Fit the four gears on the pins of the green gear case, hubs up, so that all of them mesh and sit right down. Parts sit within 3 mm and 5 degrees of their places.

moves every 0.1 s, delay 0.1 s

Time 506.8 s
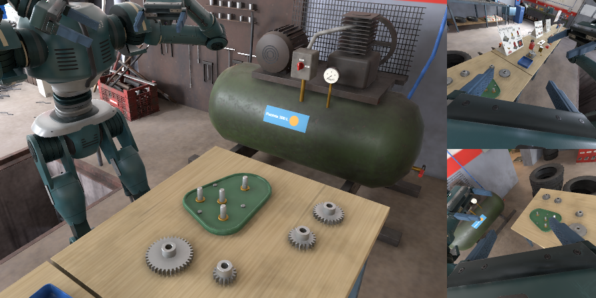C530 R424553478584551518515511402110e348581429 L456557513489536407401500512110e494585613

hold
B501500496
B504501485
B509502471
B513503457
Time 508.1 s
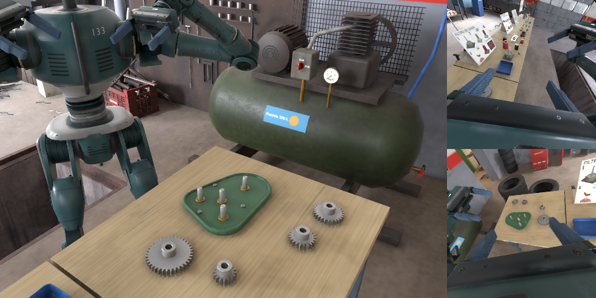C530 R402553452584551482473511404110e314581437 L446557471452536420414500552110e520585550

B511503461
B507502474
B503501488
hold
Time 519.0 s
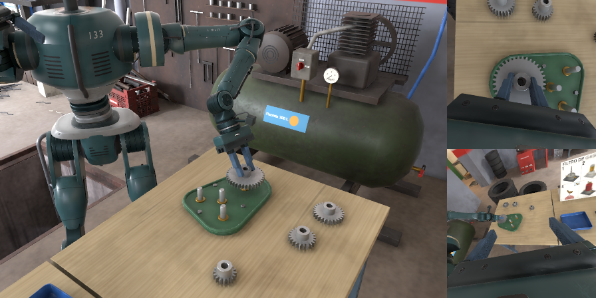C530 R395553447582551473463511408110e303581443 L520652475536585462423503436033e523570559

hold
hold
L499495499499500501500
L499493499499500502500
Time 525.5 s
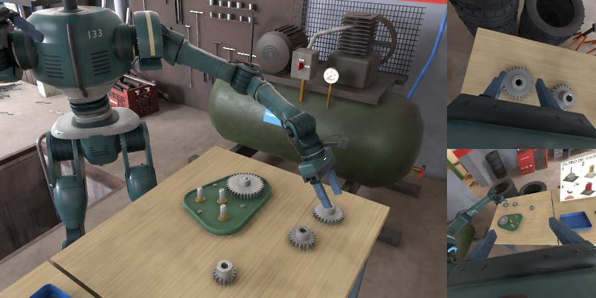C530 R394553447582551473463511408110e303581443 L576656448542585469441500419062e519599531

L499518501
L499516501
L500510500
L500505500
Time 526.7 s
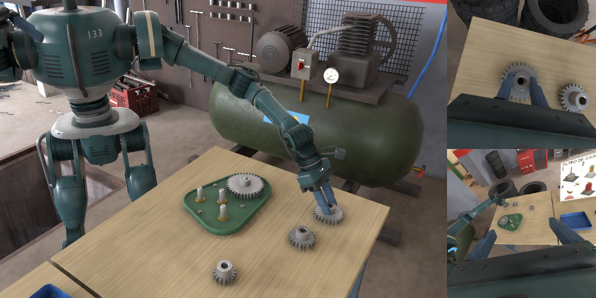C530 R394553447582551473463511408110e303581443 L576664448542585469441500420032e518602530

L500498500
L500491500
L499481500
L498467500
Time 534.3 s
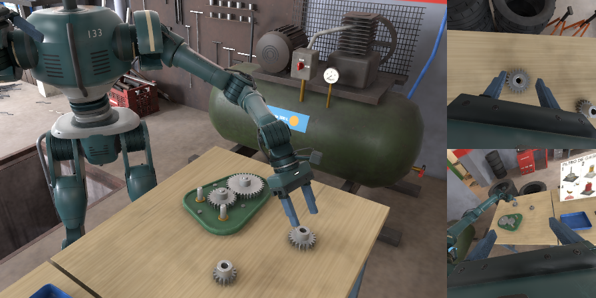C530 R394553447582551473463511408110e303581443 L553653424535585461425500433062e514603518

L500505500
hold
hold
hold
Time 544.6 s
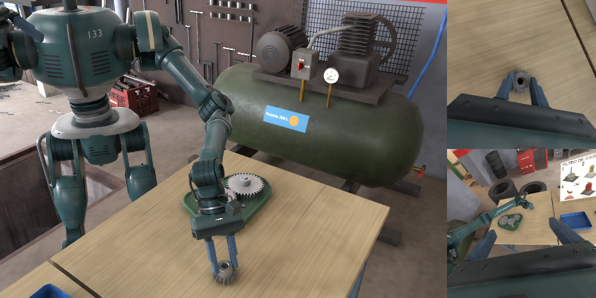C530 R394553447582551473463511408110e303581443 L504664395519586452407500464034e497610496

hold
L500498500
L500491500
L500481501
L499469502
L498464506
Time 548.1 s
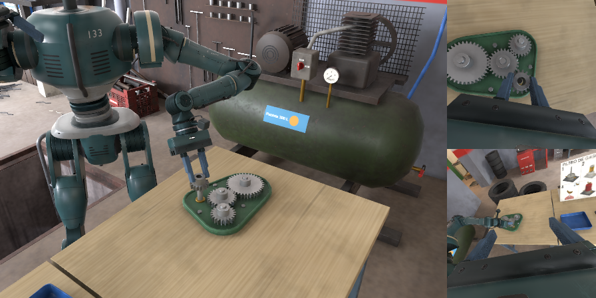C530 R394553447582551473463511408110e303581443 L487648461527585456415500448034e520599543

L500510500
L500512500
L500514500
L500513500
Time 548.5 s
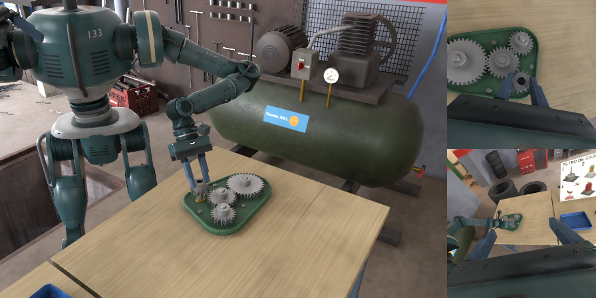C530 R394553447582551473463511408110e303581443 L487653461528585456415500447034e519601543

L500511500
L500509500500500500500
L500507500
L500504500
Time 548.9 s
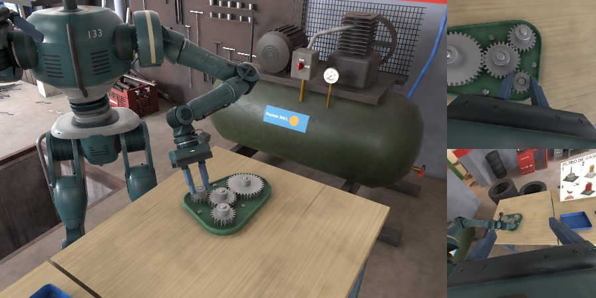C530 R394553447582551473463511408110e303581443 L487659461527585456415500448034e518603543

hold
hold
L500503500500500501515
hold
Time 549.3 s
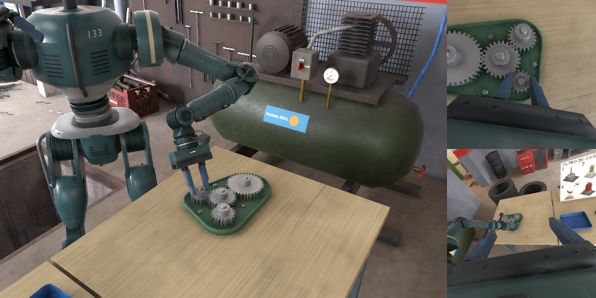C530 R394553447582551473463511408110e303581443 L487659461528585456415500448034e518603543

hold
hold
L500499501
L500494501
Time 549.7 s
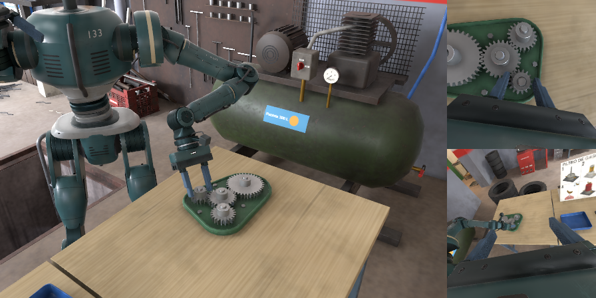C530 R394553447582551473463511408110e303581443 L487660461527585456415500448049e518603544

L500488500
L500477500
L500467500501500500531
L500458500
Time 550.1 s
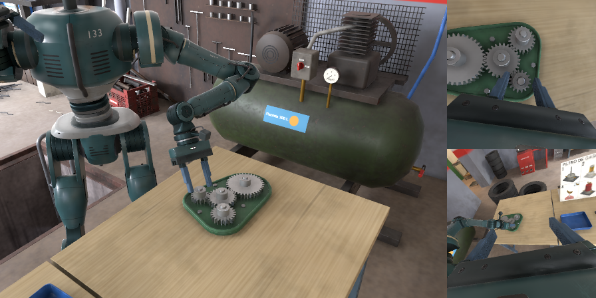C530 R394553447582551473463511408110e303581443 L487654461527585456415500447049e519601544

L500455500500500499500
L500457501
L500463501
L501474500
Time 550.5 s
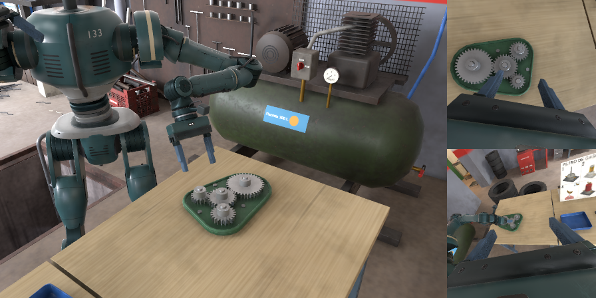C530 R394553447582551473463511408110e303581443 L487635461527585456415500448078e521596541

L500484500e502493496
L500493500
hold
hold
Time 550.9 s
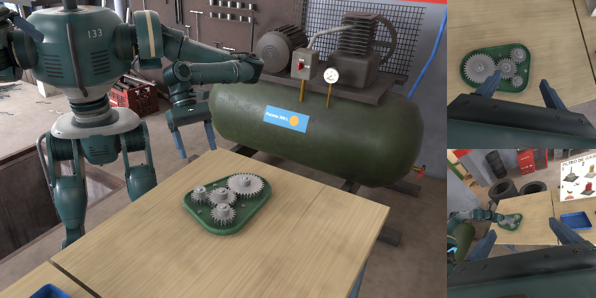C530 R394553447582551473463511408110e303581443 L487627461527585456415500448080e522593540

hold
hold
hold
hold
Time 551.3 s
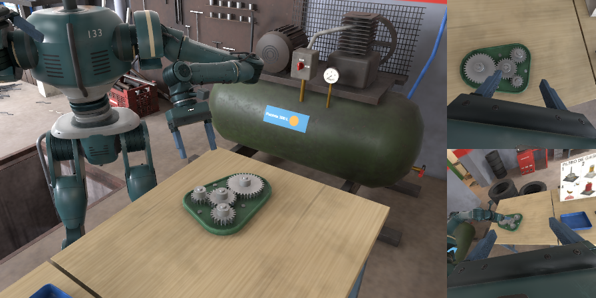C530 R394553447582551473463511408110e303581443 L487627461527585456415500447080e522593540

hold
hold
hold
hold
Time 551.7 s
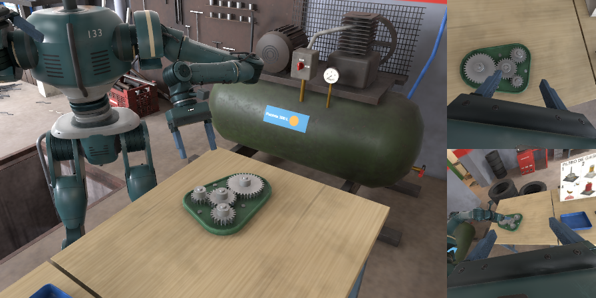C530 R394553447582551473463511408110e303581443 L487627461527585456415500447080e522593540

done
